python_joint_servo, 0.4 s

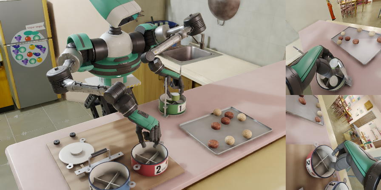R joints 91 38 -74 61 92 -58 -33, 693 -207 103, 18 -5 -98, 65 75 8, 12, tips 15 27 125, 15 66 125, 6 43 74, -10 40 66, -22 39 60. L joints 126 28 -113 125 79 -105 167, 430 112 102, 33 -2 -94, -32 -94 -9, 22, tips 15 -21 124, 15 -72 125, 6 -44 70, -10 -40 63, -21 -39 57. Torso joints 259. Base. Camera 1362 -645 701, -76 47 -45, 53 85 -1
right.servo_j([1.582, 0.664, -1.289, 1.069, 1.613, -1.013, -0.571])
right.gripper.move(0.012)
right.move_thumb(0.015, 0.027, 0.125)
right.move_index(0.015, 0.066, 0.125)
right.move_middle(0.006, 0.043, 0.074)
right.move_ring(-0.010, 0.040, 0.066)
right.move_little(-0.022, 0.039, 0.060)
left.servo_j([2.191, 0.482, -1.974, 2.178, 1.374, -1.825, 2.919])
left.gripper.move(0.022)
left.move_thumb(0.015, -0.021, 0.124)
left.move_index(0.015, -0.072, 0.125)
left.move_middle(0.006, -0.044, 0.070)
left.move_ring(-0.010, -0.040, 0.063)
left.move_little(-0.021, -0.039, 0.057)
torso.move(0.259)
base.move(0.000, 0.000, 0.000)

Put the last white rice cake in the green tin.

right.move_index(0.015, 0.066, 0.126)
right.move_middle(0.006, 0.043, 0.075)
right.move_little(-0.021, 0.039, 0.060)
left.servo_j([2.175, 0.472, -1.980, 2.171, 1.370, -1.823, 2.935])
left.gripper.move(0.007)
left.move_thumb(0.015, -0.024, 0.123)
left.move_index(0.015, -0.069, 0.125)
left.move_ring(-0.010, -0.041, 0.063)
